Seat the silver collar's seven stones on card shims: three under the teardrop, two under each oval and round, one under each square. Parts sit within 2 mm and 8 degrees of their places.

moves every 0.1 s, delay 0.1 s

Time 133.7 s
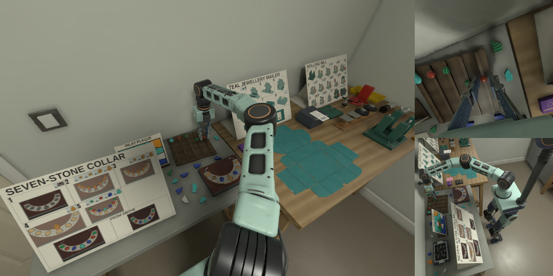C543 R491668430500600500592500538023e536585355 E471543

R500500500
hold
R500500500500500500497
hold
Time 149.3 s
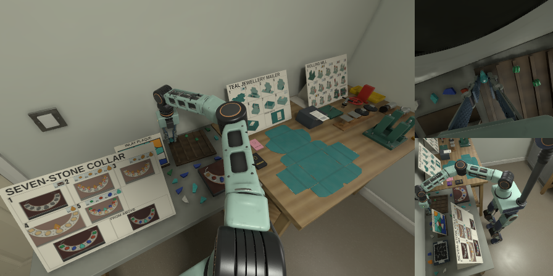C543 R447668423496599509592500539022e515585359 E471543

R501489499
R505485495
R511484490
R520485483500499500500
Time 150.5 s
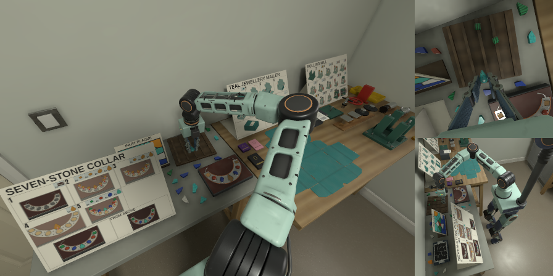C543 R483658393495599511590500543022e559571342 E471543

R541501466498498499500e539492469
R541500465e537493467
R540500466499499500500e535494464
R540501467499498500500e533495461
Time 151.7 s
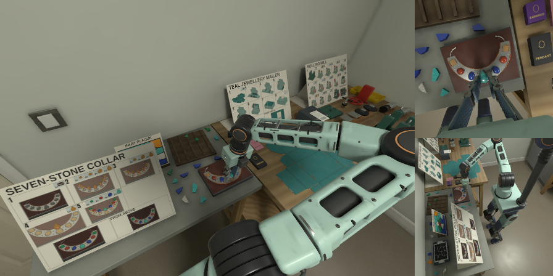C543 R520661361495599510588500547022e591566303 E471543

R501502499
hold
hold
hold
R500502501
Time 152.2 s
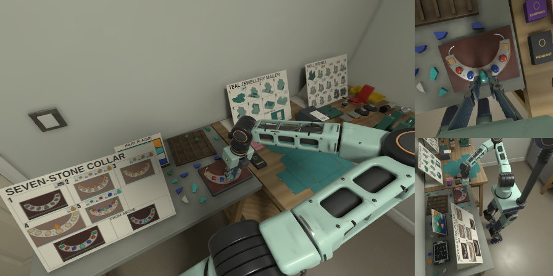C543 R521662361495599509588500547022e591566303 E471543

R500504501500499500500e501506502
R500504501
R500503500500500500505
hold
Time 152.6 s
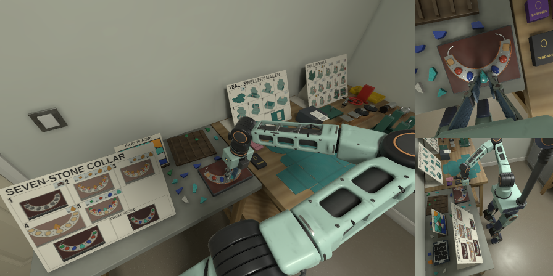C543 R521663361495599509588500548024e591568304 E471543

hold
hold
R500499500
R500496500
R500492501
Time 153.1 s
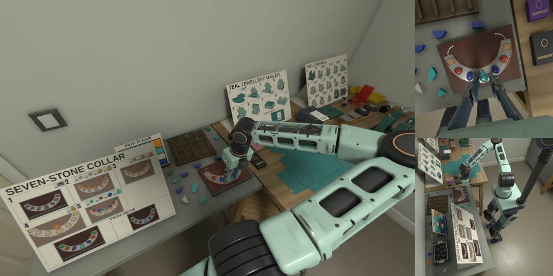C543 R521663361495599509588500548027e591567304 E471543

R497491506
R492493513499499500496
R485495523e487502526
R480496532499499499500e482504535
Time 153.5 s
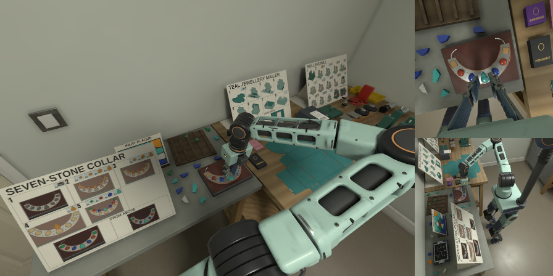C543 R518660366495600508587500549023e588566310 E471543

R476497539499499499500e474504542
R473499544499499499500e470507544
R471500546498499499500e467511544
R472500546e465510540
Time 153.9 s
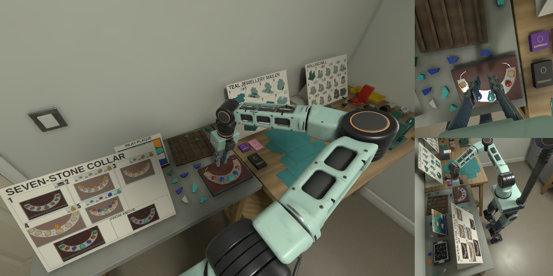C543 R507659384497600505587500550023e575570329 E471543

R472499545499499499500e463509536
R471499546499499499500e459510535
R471500547500499499500e457510532
R472500546500499499500e455512529
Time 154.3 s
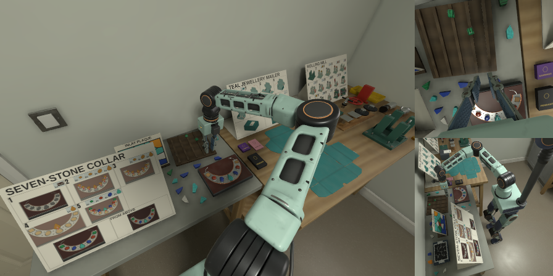C543 R495659404498600502586501551023e557574345 E471543

R475502541500499499500e457513524
R479505535500499499500e460511519
R484507528e468512514
R488507522
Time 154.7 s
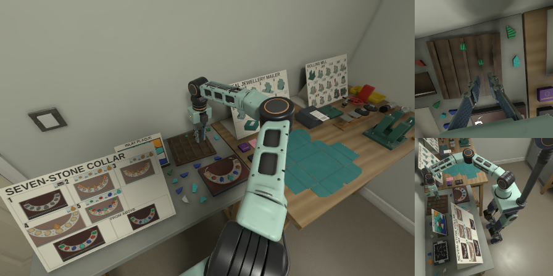C543 R483661422500600499585501552023e539580354 E471543

R493507514501500500500
R496506508
R499504504
R501503502
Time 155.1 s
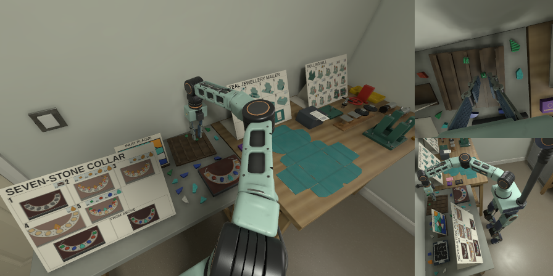C543 R481663426500600500585500553023e533583356 E471543

hold
hold
hold
R500505500
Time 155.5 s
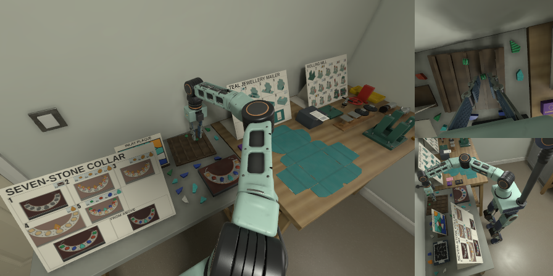C543 R481664426500600500585500553023e533583356 E471543

R499510499
R499510499
R500507500
R500504500
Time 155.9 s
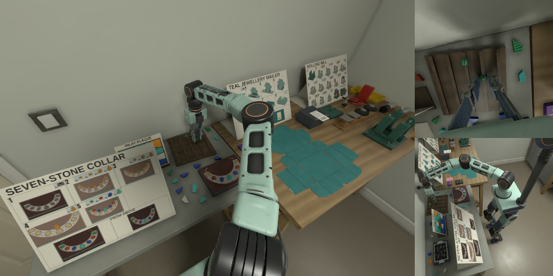C543 R481667426500600500585500552023e533584356 E471543

hold
R500500500500499500492
hold
hold
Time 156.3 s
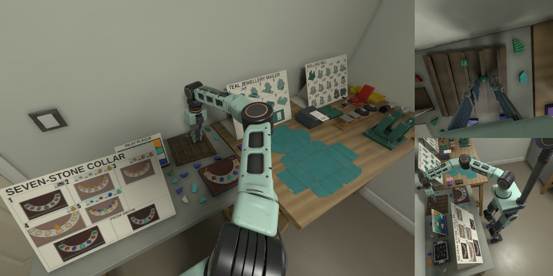C543 R481668426500600500585500553021e533585356 E471543

hold
R500499500
R500494500
R500489499
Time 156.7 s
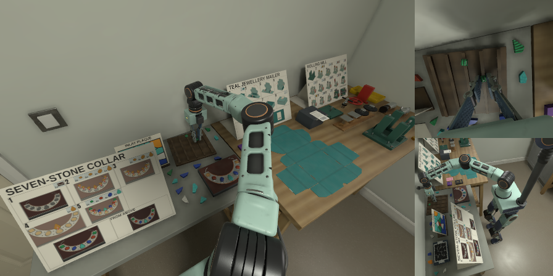C543 R481667426500600500585500553016e533584356 E471543

R501486493
R504485486500499499500e514490495
R507485476500498499500e524489491
R509488466500497500500
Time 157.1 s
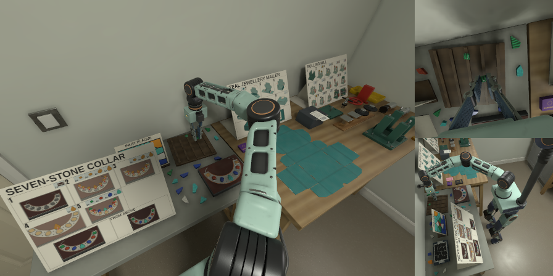C543 R482661420501600501584499555016e540579353 E471543

R510494458499496500500
R512499451499495500500e535488482
R513501449499495500500e537491479
R513500450499495500500e532490479
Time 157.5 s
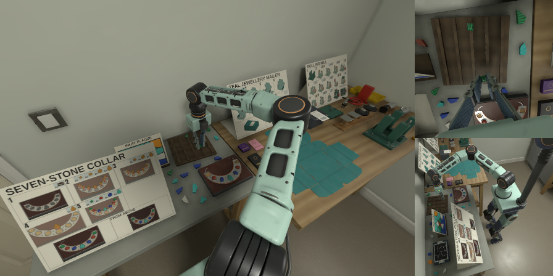C543 R487659399500600502580499560016e556573345 E471543

R513500450498495500500e528490479
R512501451498495500500e527491478
R511503456498496500500e522494481
R509504463499497500500e518496484
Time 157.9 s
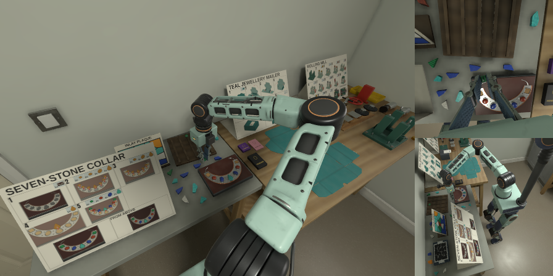C543 R493659378500600501576499566016e567568336 E471543

R507505471499497500500e515498487
R506505478e510500491
R504505486498498500500
R502504492
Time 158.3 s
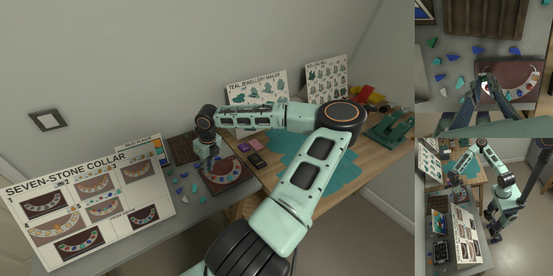C543 R495661368500600501573500568016e572568331 E471543

R501504496
hold
R500501500
hold
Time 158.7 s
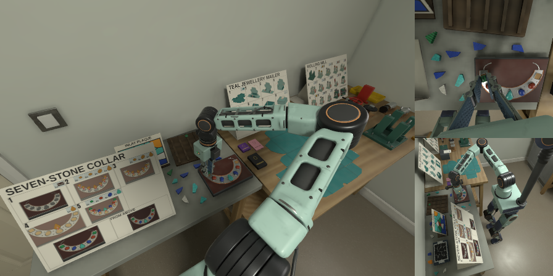C543 R496662367500600500573500569016e573569331 E471543

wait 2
R500503500
R501505499
R501505499
R501503500501500500504
